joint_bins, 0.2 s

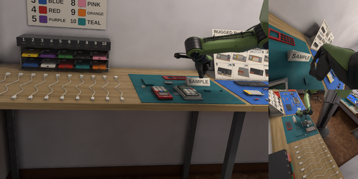R joints -21 48 105 -114 109, 222 -535 61, -28 -23 -93, -26 -92 31, 1, tips 18 34 106, 19 56 108, 7 45 64, -10 42 57. Torso joints 747. Base. Camera 280 688 355, 21 -93 -31, -97 -25 7

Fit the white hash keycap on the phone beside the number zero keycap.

128 128 128 128 128 0 128 128 128 128 128 128 128 128 128 128 128 128 128 88 126 152
